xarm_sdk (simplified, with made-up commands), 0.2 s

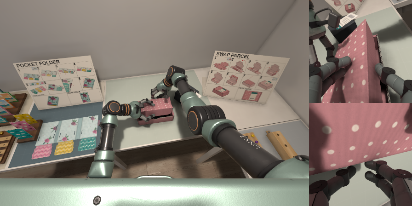R 631 -9 863, 4 43 -90, -17 89 42, 14, tips 0 -16 146, 12 15 146, -12 15 147. L 504 15 909, 33 -77 -54, -92 -13 -37, 45, tips 0 33 145, 12 -24 145, -12 -33 146. Base. Head 0 56. Camera 124 1 1545, 56 0 -83, 0 -100 0
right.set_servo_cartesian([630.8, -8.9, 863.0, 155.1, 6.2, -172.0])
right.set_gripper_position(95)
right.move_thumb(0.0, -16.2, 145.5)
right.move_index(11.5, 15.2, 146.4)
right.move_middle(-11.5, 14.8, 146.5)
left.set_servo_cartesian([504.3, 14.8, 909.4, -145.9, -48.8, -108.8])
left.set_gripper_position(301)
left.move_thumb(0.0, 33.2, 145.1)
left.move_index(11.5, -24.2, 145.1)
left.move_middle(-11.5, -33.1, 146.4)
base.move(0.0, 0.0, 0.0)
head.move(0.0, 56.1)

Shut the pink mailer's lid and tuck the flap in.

right.set_servo_cartesian([631.0, -9.0, 862.5, 155.0, 6.1, -172.0])
right.set_gripper_position(98)
right.move_thumb(0.0, -16.5, 145.6)
right.move_index(11.5, 15.5, 146.5)
right.move_middle(-11.5, 15.0, 146.6)
left.set_servo_cartesian([501.2, 13.9, 898.4, -146.0, -48.8, -108.6])
left.set_gripper_position(182)
left.move_thumb(0.0, 23.2, 143.0)
left.move_index(11.5, -20.6, 144.4)
left.move_middle(-11.5, -20.1, 144.4)
base.move(0.0, -0.1, 0.0)
